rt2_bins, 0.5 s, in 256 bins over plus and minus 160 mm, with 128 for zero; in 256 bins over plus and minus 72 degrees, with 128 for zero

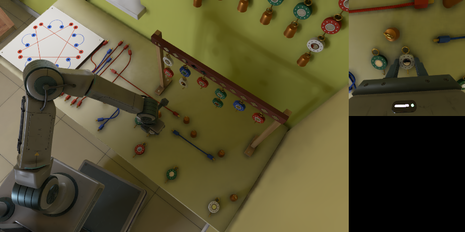R 468 -197 20, 0 0 -100, -17 -98 0, 41. Base. Camera 188 -454 1131, 32 17 -93, 45 -90 -1

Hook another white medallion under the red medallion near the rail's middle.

0 136 104 201 122 98 129 170 128 128 128
